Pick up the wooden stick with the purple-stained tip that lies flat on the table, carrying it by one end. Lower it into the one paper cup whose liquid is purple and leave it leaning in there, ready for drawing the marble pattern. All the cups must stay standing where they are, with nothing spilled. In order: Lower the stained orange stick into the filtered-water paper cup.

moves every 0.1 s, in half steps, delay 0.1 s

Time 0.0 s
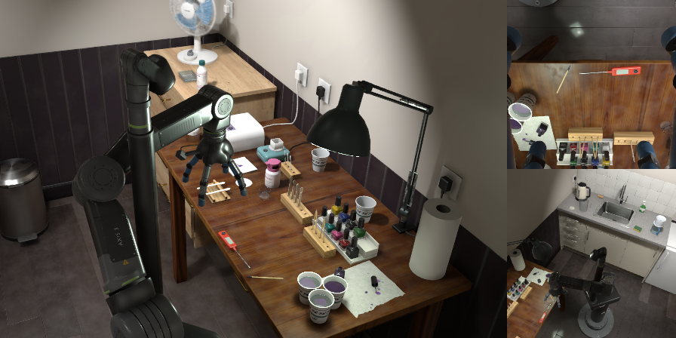C532 R480714568500600500533500594150t500414647i586500647m500586647r414500647e421670500

hold
Re495508507
Re489522516
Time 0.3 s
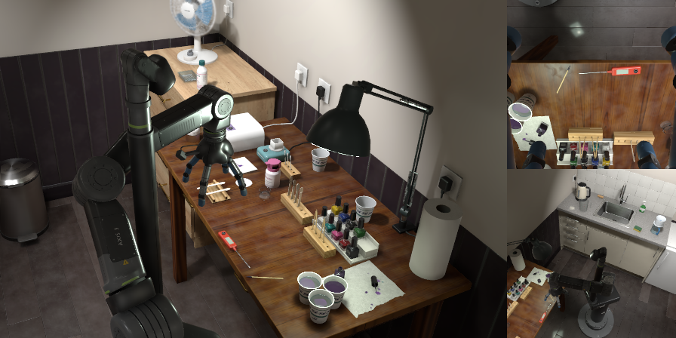C532 R480714568500600500533500594150t500414647i586500647m500586647r414500647e421670500

Re483536527
Re484542530
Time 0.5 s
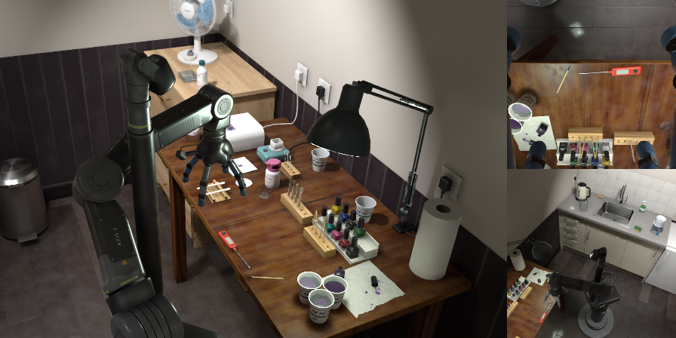C532 R480714568500600500533500594150t500414647i586500647m500586647r414500647e420672501

Re485544531
R498498499t500504500i496500500m500496500r504500500e486536524
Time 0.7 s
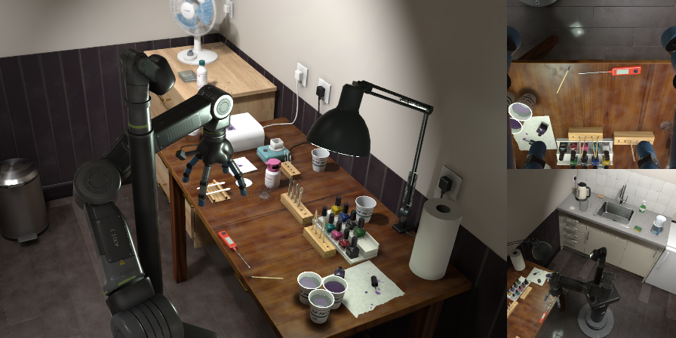C532 R480714568500600500533500594150t500414647i586500647m500586647r414500647e418675504

R492492497502496497500t500510500i490500500m500490500r510500500e485516504
R481480492503492492500t500512500i489500500m500489500r511500500e474498482
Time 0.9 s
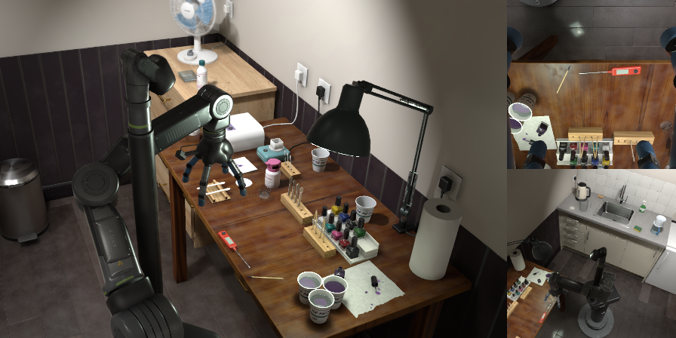C532 R480713568500600500533500594150t500417647i583500647m500583647r417500647e417679507

R463462484506486485500t500510500i489500500m500489500r511500500e455490459
R445444474509480477500t500507500i489500500m500489500r511500500
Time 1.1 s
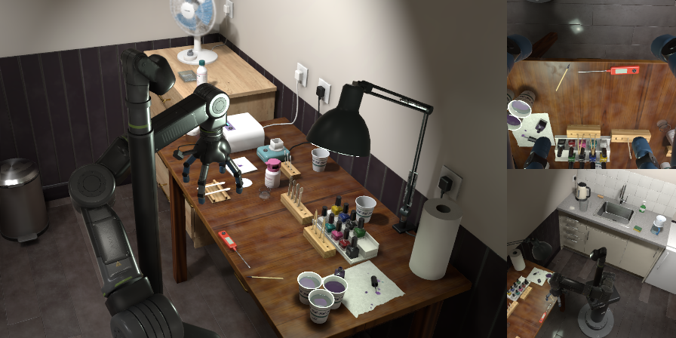C532 R478711567503600502530498595134t500425647i575500647m500575647r425500647e415679506

R425424464515472469500t500505500i489500500m500489500r511500500
R409408456521466463500t500505500i489500500m500489500r511500500
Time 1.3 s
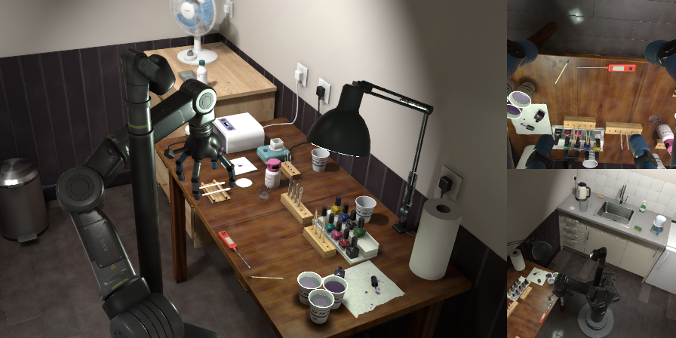C532 R473706565510599505523493597123t500430647i569500647m500569647r431500647e410678501

R395394444525460461500t500506500i489500500m500489500r511500500
R390386438529456462500t500507500i489500500m500489500r511500500
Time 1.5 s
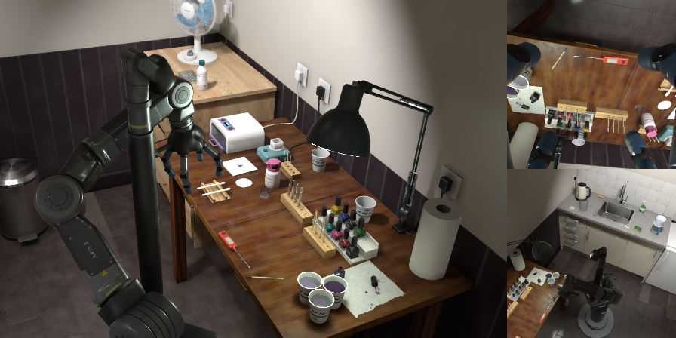C532 R465698561521597513511484598114t500433647i562500647m500562647r438500647e402678493

R387382431534456465500t500508500i489500500m500489500r511500500
R388382426535456471500t500509500i489500500m500489500r511500500
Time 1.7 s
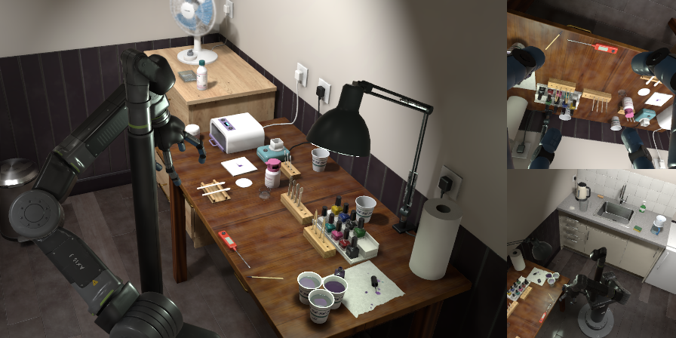C532 R458690557528594522500477597106t500436647i557500647m500557647r443500647e393680482

R393382420539454476500t500509500i488500500m500488500r512500500
R398382416540454481500t500509500i488500500m500488500r512500500
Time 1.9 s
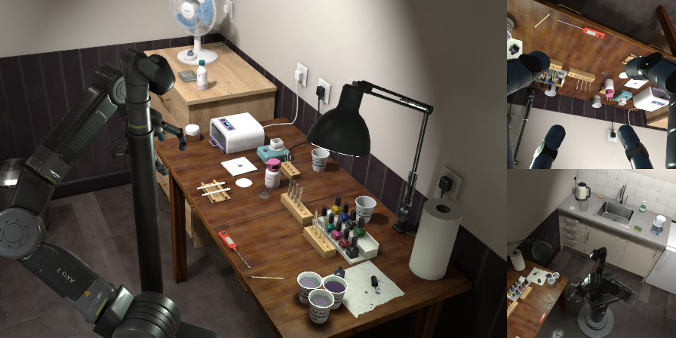C532 R448679551532587537484467593094t500441647i551500647m500551647r449500647e386682470

R401382411542452485500t500509500i487500500m500487500r513500500
R406384407544452489500t500512499i487500499m500487499r513500499e494510376
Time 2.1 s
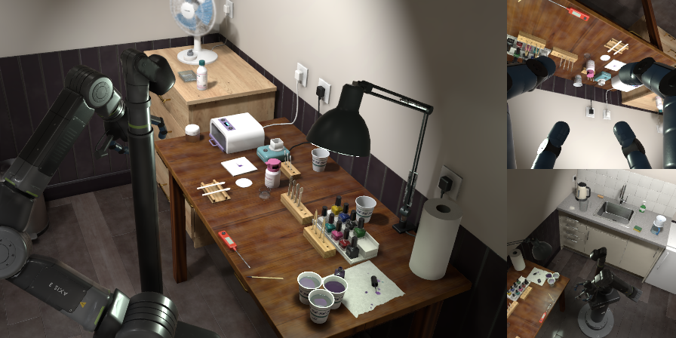C532 R438668544532580552468458585081t500447647i544500647m500544647r456500647e383683459

R412386402545450492500t500512499i487500499m500487499r513500499
R422388399546448493500t500512500i487500500m500487500r513500500
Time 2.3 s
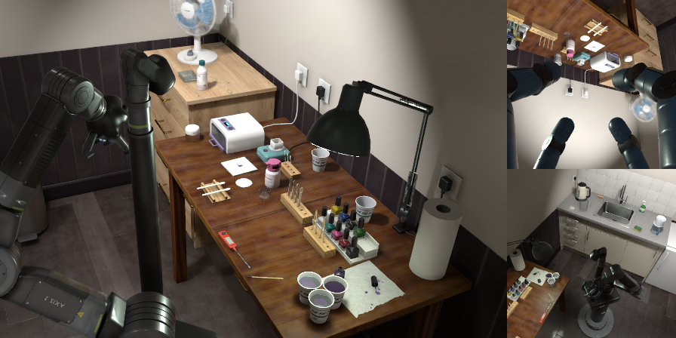C532 R427655535524568569451447569063t500455647i535500647m500535647r465500647e381685448

R433388394549446496500t500512500i488500500m500488500r512500500
R446386389554444496500t500511500i490500500m500490500r510500500
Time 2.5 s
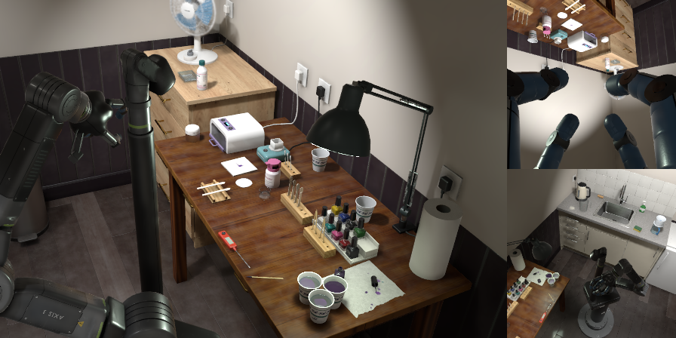C532 R422647528516560578443441557052t500461646i529500647m500529647r471500647e382685437

R458388385557444499500t500512500i494500500m500494500r506500500
R472388383560446501500t500512500i496500500m500496500r504500500e543510393
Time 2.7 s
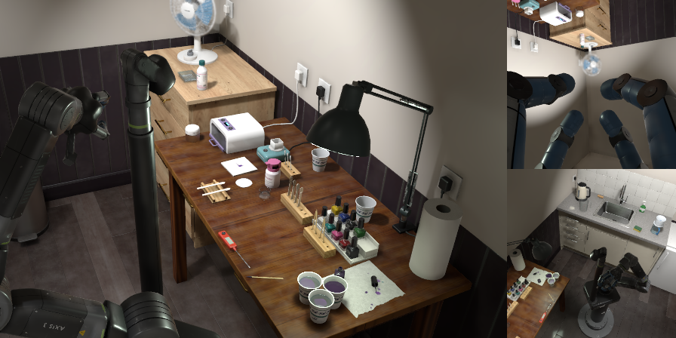C532 R415634517499543590432433531036t500470646i522500647m500522647r478500647e384686428

R489390380563448508500t500502499i495500498m500495498r505500498
R508392381565450516500t500509496i483500492m500483492r517500492
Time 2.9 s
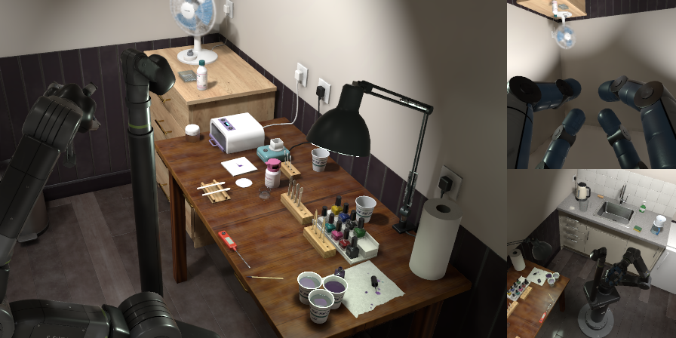C532 R412624506483525595429429506026t500477647i520500647m500520647r480500647e387687418

R527398385564452530500t500504500i501500500m499500500r499500500e542510429
R546402388562452544500t500508497i492500496m500492496r508500496e542506439
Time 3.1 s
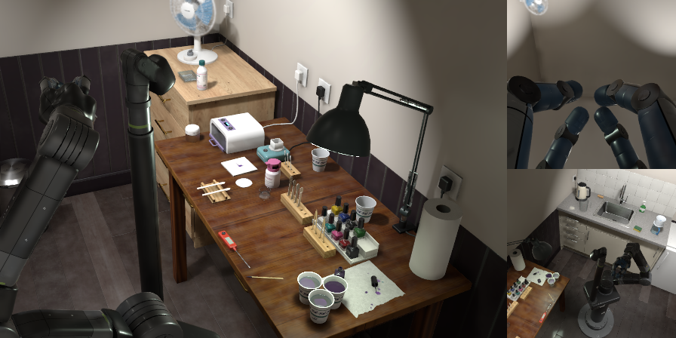C532 R412614496468505594434427481016t500480645i511500643m500511643r489500643e392688410

R567410398559452556500t500514493i483500490m500483490r517500490e547504443
R587418407553450564500t500499502i506500503m500506503r494500503
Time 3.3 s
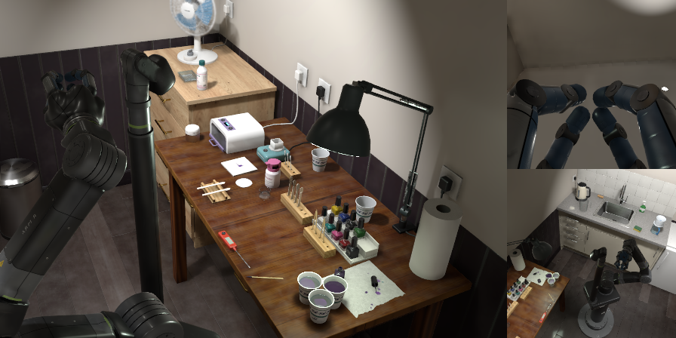C532 R416604485455482587449425458011t500484644i511500643m500511643r489500643e395688404

R602428420546448571500m500510505
R617436431542446573500i511501505r489501505
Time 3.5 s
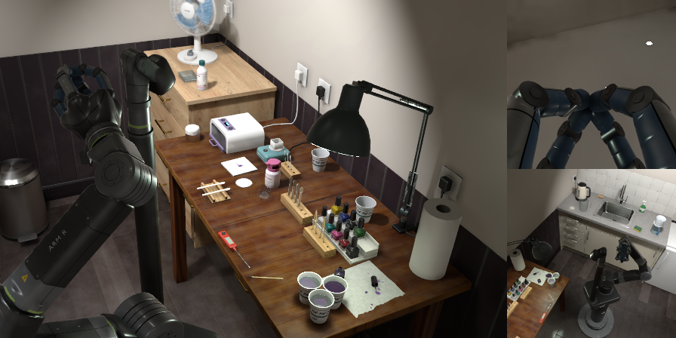C532 R421598479449465579465425444005t500487642i508499642m500509642r492499642e400688399

R629446444540446572500
R640454457541446570500t500499500
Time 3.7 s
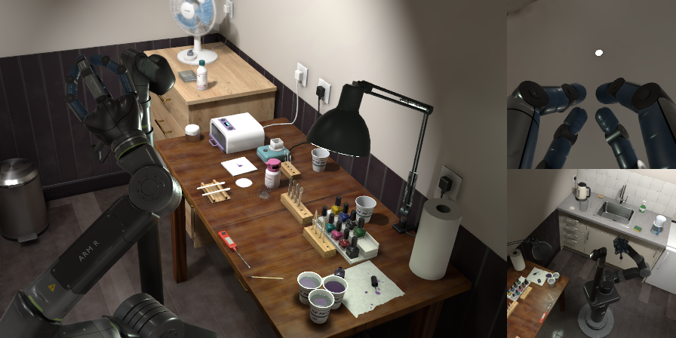C532 R434590470448439560499430429020t500482647i518500646m500517646r482500646e406687395

R648464467541450568500
R654476476541452563500
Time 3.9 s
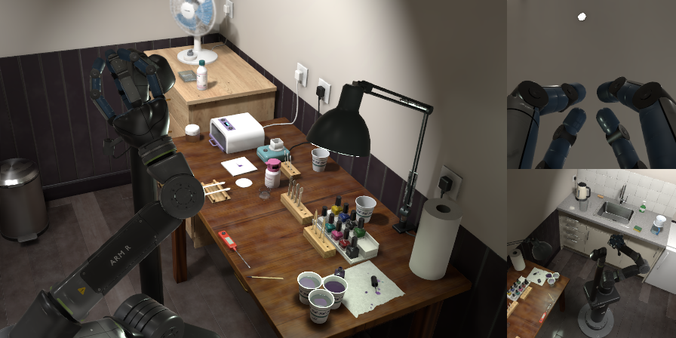C532 R443587467452426547519438424021t500481647i518500647m500518647r482500647e412684392

R661488483542456561500
R662502492545458558500
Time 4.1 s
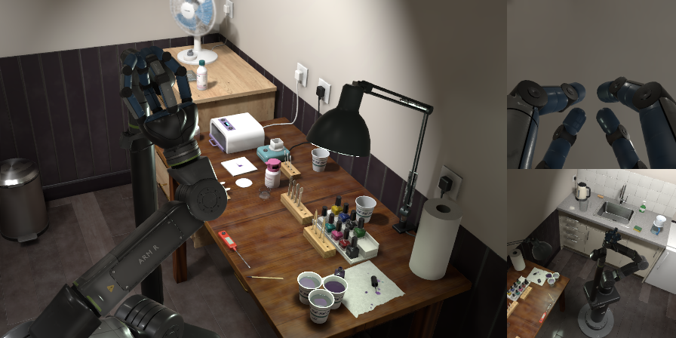C532 R460583463465410527546458422021t500481647i519500647m500518647r481500647e420680390

R663516497546462557500
R662530499546468557500
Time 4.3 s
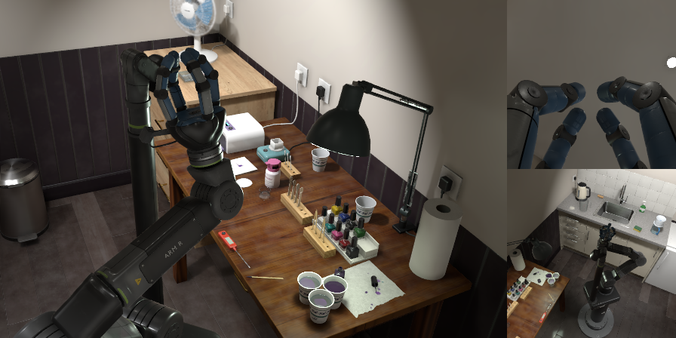C532 R475583462479403511562478424021t500481647i519500647m500518647r481500647e428675391

R660546502547472555500
R654560503545476554500
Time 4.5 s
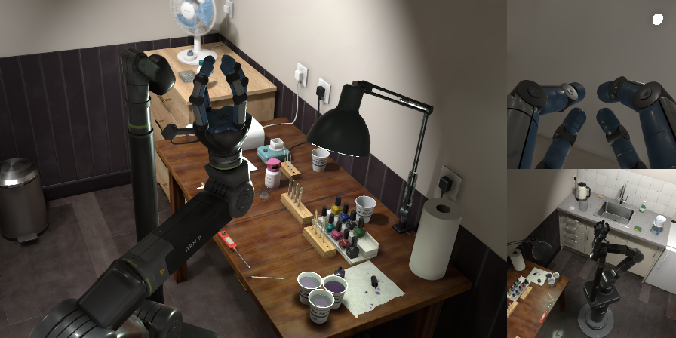C532 R490586461496400496571500429021t500481647i519500647m500518647r481500647e436670393

R648576508545480551500
R641590511542484551500
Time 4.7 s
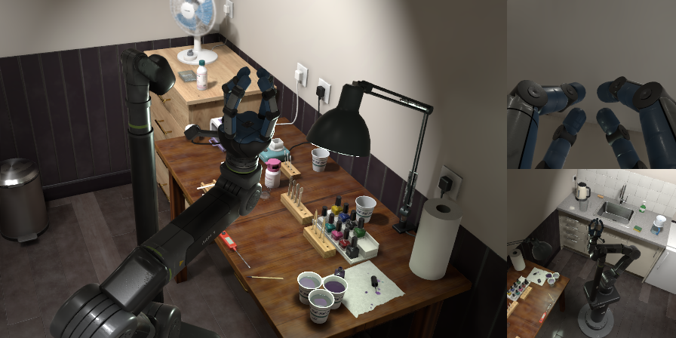C532 R505592461512402483574521436021t500481647i519500647m500518647r481500647e444665396

R635604516540488550500e580462553
R629614517536492550500e574468554
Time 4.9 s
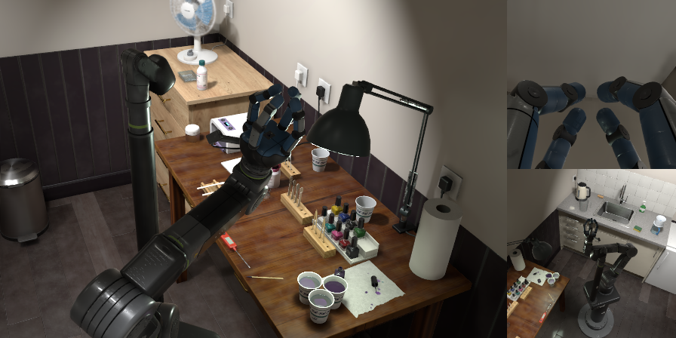C532 R518600462528408472572540443021t500481647i519500647m500518647r481500647e451661400

R620624520532496549500e568470560
R610634524526498547500e553470567
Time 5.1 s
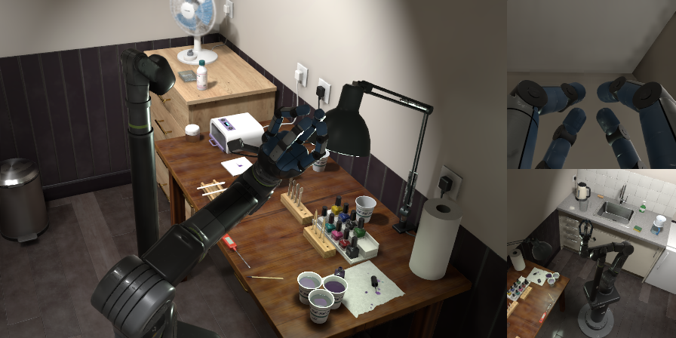C532 R530611463542417463566556450021t500481647i519500647m500518647r481500647e458658405

R601642527521500547500e520458587
R591648530519502545500e489450614
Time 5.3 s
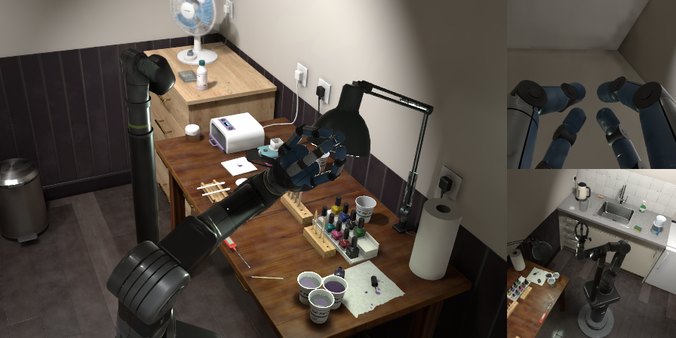C532 R540623465553427458558568455021t500481647i519500647m500518647r481500647e463655410

R582654533517502546500e483452625
R571660538516502548500
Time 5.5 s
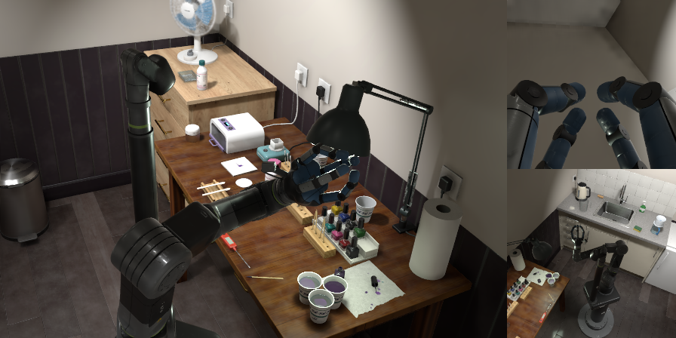C532 R548637468562437454548577458021t500481647i519500647m500518647r481500647e463651420

R558664546514500549500
R541664556513498548500
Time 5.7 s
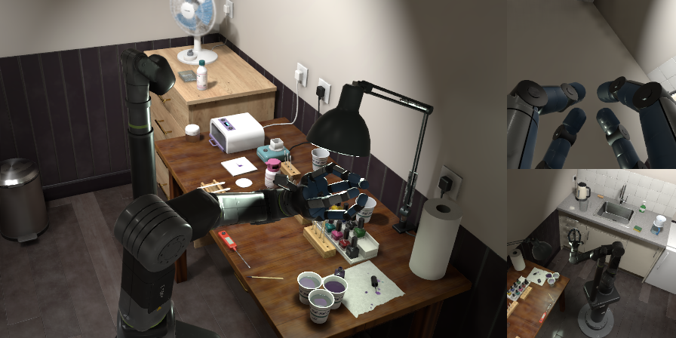C532 R555652471570448451536585462021t500481647i519500647m500518647r481500647e462647431

R527664566513496548500
R513662572512494550500
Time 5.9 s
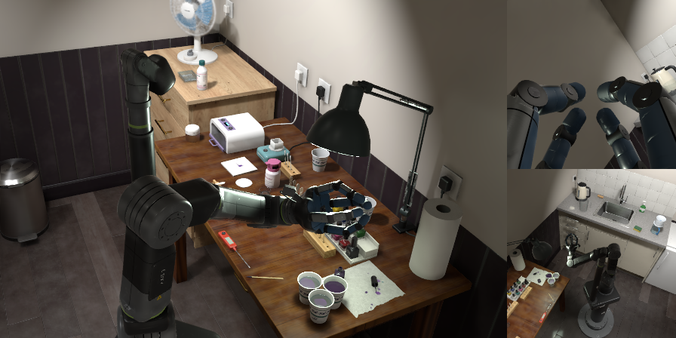C532 R558663475575457450527589464021t500481647i519500647m500518647r481500647e461645443

R501660579511492554500
R489654585510492558500e467512592
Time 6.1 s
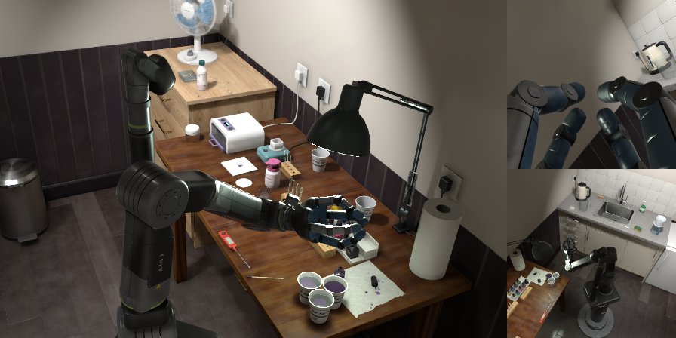C532 R560681483583473450511594468021t500481647i519500647m500518647r481500647e458645456

R479648593508490562500
R470638599506488565500e488512552
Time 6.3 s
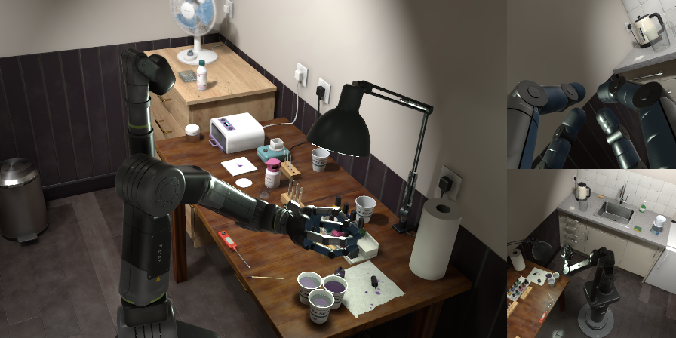C532 R559696490587490452495596471021t500481647i519500647m500518647r481500647e455646465

R470608584503488556500e502506526
R480562552502492536500e508502506
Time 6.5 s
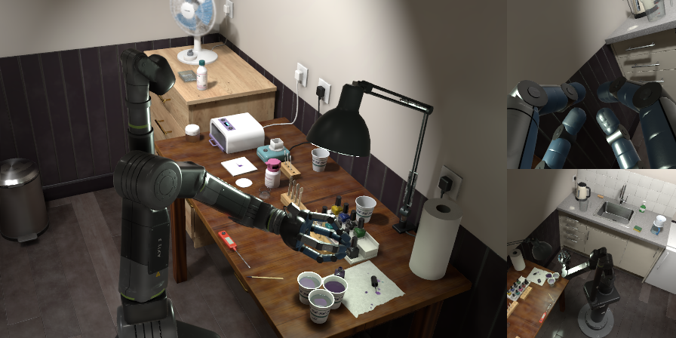C532 R557708499589507455478593472021t500481647i519500647m500518647r481500647e453648472

hold
hold
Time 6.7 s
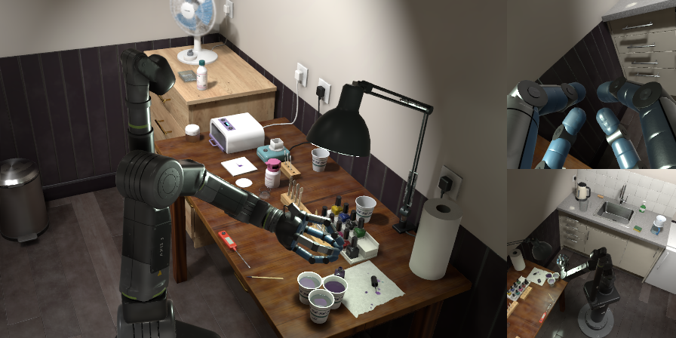C532 R555713503589516457470591472021t500481647i519500647m500518647r481500647e454648473

hold
hold
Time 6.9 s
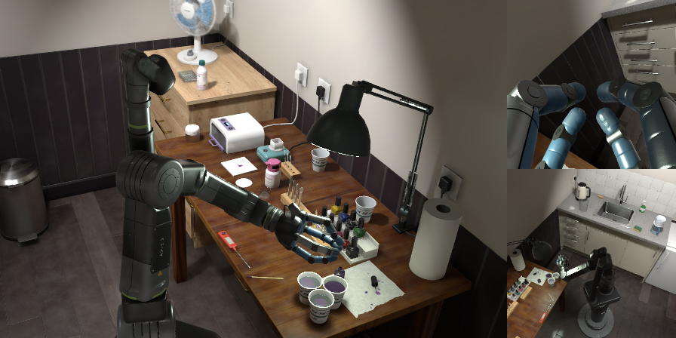C532 R555714504589517457469591472021t500481647i519500647m500518647r481500647e454648473

hold
R503510502499496504500
R508520506501494513500
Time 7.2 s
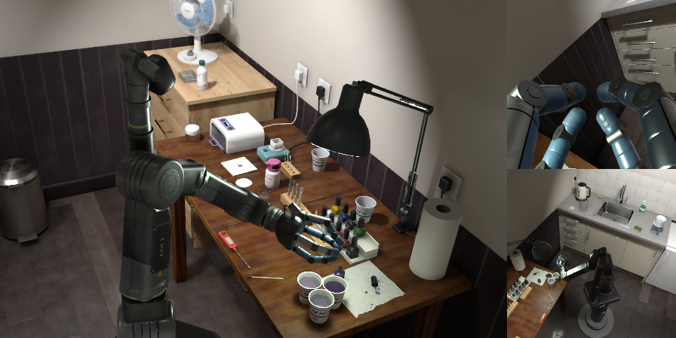C532 R555714504589517457469591472021t500481647i519500647m500518647r481500647e454648473

R515538510500488524500
R520552514501484533500
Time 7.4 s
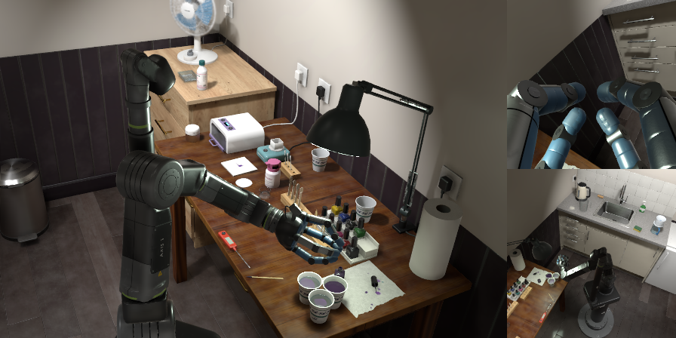C532 R556715504589519459467590471021t500481647i519500647m500518647r481500647e454648472

R523560516501482540500
R522562518502480543500
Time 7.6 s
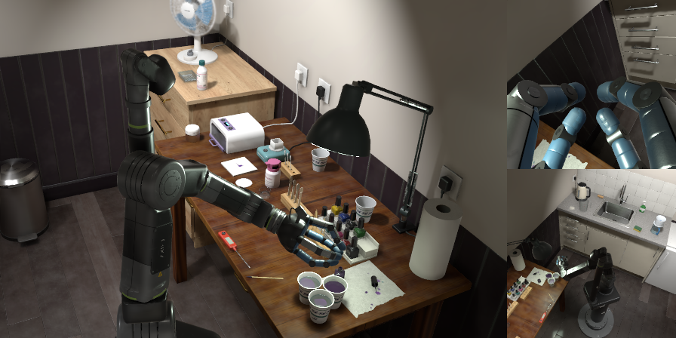C532 R557720505588528462460587470021t500481647i519500647m500518647r481500647e455648472

R517562524503480544500
R511562530503480544500
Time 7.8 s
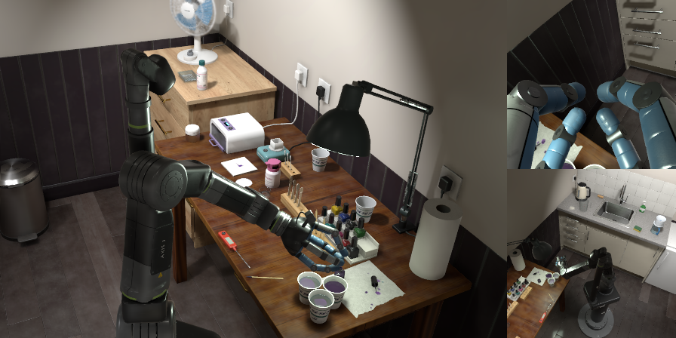C532 R559724506587536466453583469021t500481647i519500647m500518647r481500647e456648471

R502560538503480544500
R494560540502478543500
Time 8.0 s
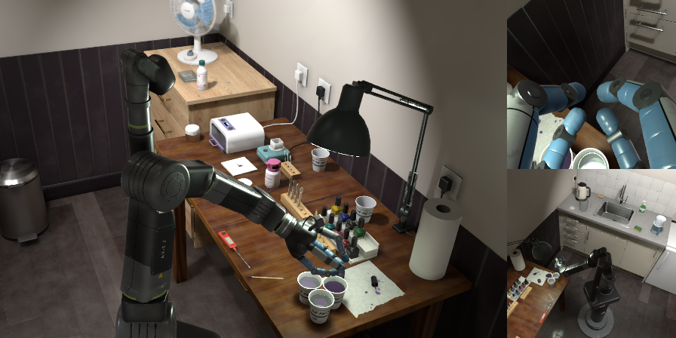C532 R560731509582551473443574466021t500481647i519500647m500518647r481500647e457648471

R485560546502478543500
R477562550503480544500
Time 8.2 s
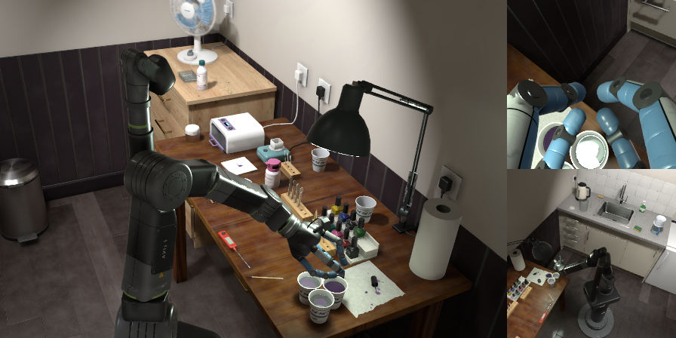C532 R560737513576561478435566462021t500481647i519500647m500518647r481500647e458648473

R471560555503480544500
R464558558503480544500
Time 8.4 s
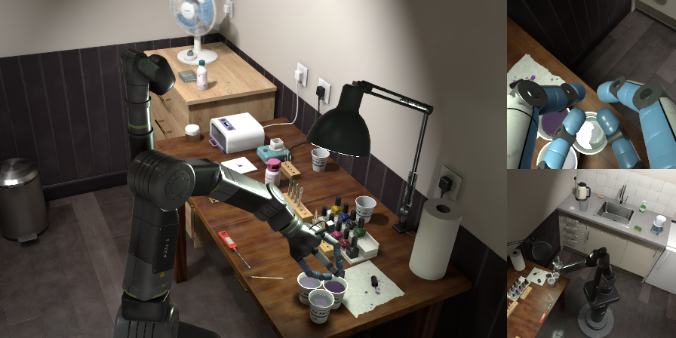C532 R558743518568571483430558458021t500481647i519500647m500518647r481500647e460649475

R458558561502480543500
R451556563502480543500
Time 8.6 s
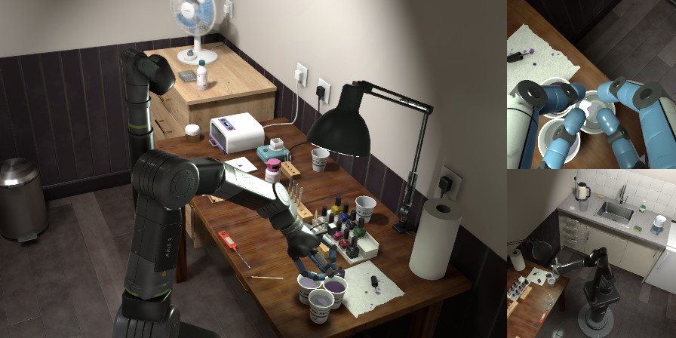C532 R555748523559580488425549455021t500481647i519500647m500518647r481500647e462650477

R444556563503480544500e539514520
R442552562503480544500e551516511
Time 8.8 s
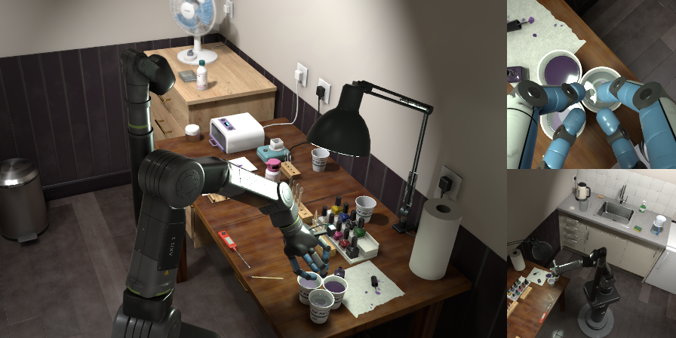C532 R552752527552585490423541451021t500481647i519500647m500518647r481500647e464651479

R441548556503480541500e561516504
R443542553502482538500e568518497
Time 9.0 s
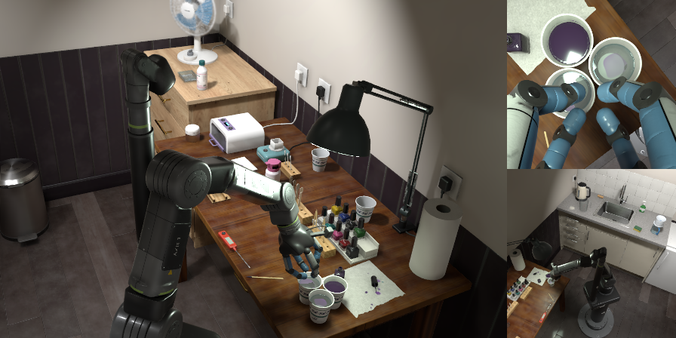C532 R545759534538592495421529446021t500481647i519500647m500518647r481500647e468653481

R443540550501484537500e576522492
R441540554501484537500e583530492
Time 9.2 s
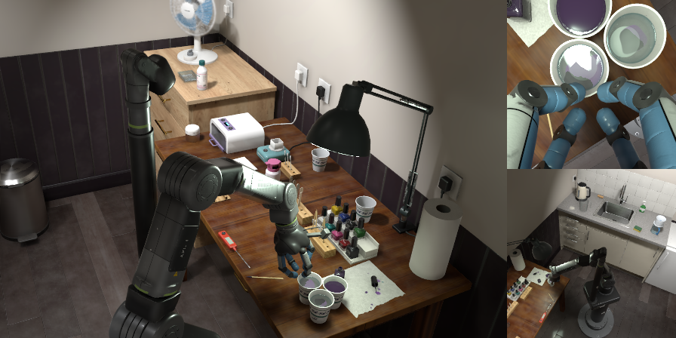C532 R540763539527596497422520441021t500481647i519500647m500518647r481500647e474654481

R443540553502484536500e584536498
R453540553504486529500e578540503
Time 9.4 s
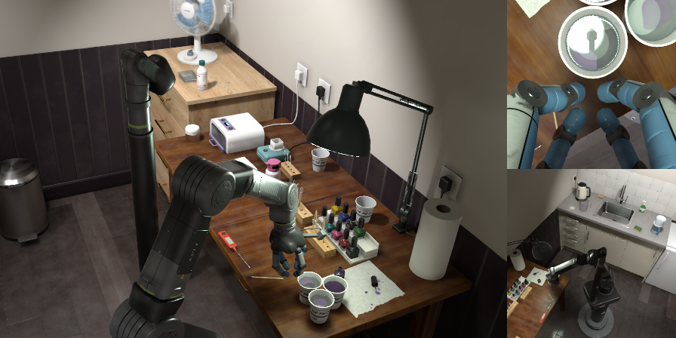C532 R534767544516599498423511438021t500481647i519500647m500518647r481500647e481656480

R471540548502490521500e569544509
R486542544501494513500e560544515
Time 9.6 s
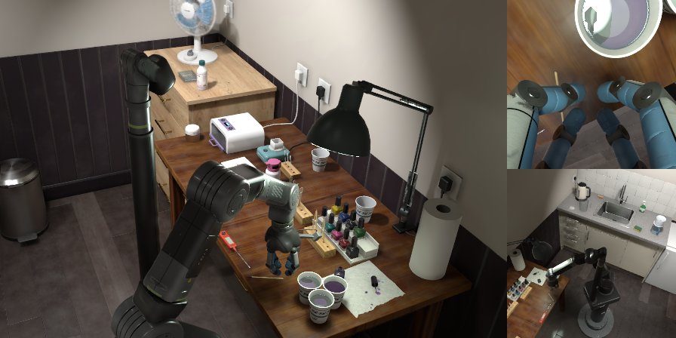C532 R529770549506600499425504434021t500481647i519500647m500518647r481500647e488660480

R500540539e551544518
R506540533e545542517
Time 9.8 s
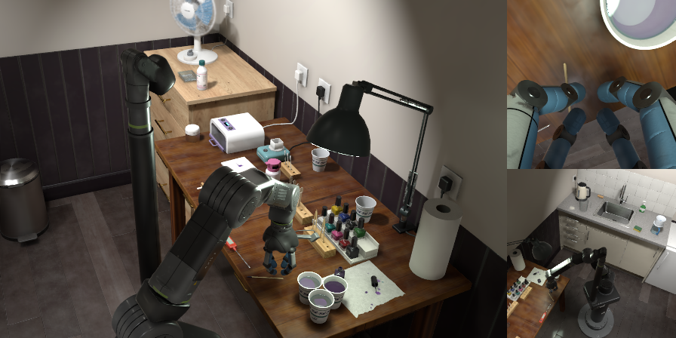C532 R528774553502600500426501433021t500481647i519500647m500518647r481500647e494664482

R508536527502500501500e537536514
R508532523e531532512
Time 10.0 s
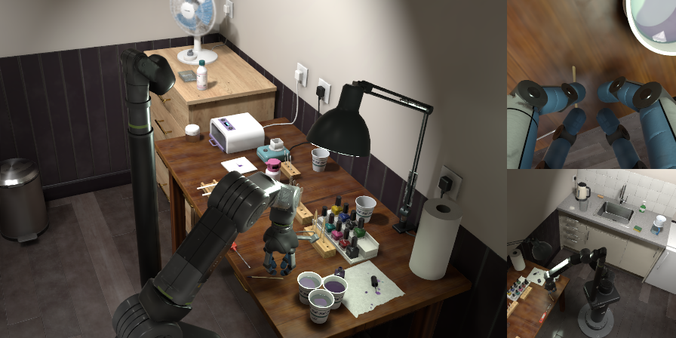C532 R528777556501600500427500432021t500481647i519500647m500518647r481500647e498668483

R507526517e523526509
R506522512e520522507
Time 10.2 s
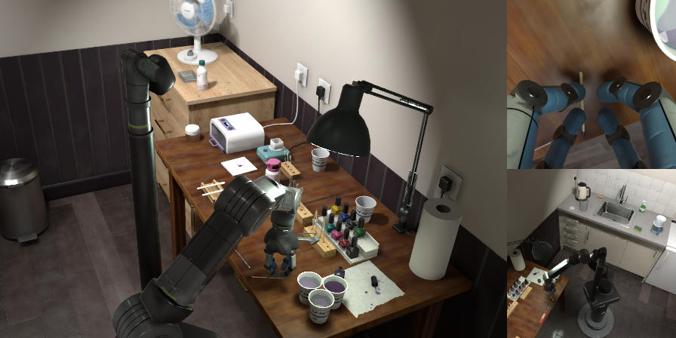C532 R529780558500600500426500432021t500481647i519500647m500518647r481500647e501671484

R504518508e518518503
R504512505e516514499
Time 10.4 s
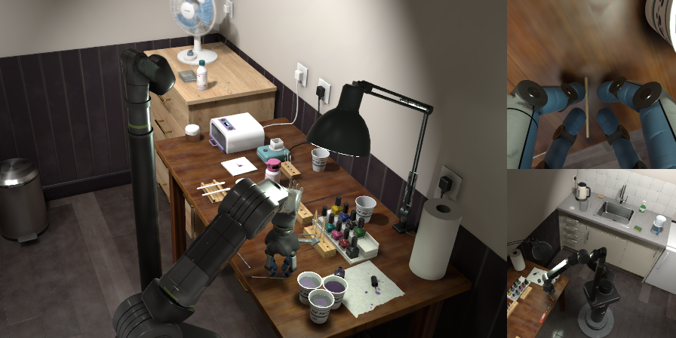C532 R529782559500600500427500432021t500481647i519500647m500518647r481500647e503673485

R502508504e511510498
hold
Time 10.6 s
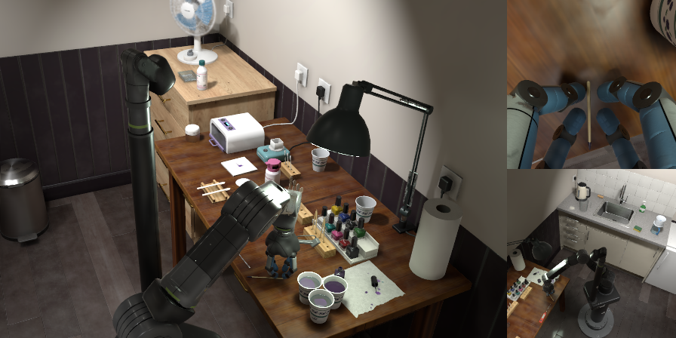C532 R530783560500600500426500432021t500481647i519500647m500518647r481500647e504674485

hold
hold
